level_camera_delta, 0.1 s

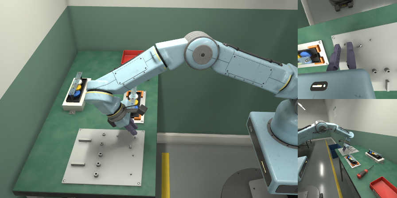R -52 688 641, 51 86 -2, -4 0 -100, 18. Base. Camera 741, 0 65 76, 100 0 0

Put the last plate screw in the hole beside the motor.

R503505482502453490500
